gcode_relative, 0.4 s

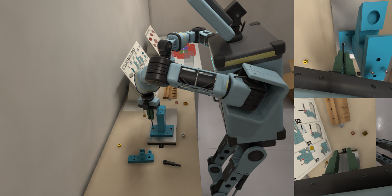R 368 -339 221, 0 0 -100, -100 0 0, 21. L 438 11 136, -4 1 -100, -96 28 4, 5. Base. Camera 244 966 851, 18 -84 -52, -98 -14 -11

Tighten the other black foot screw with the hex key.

T2 G91 G1 X-0.8 Y-0.5 Z-5.1 A0.0 B0.0 C0.0 S0.3
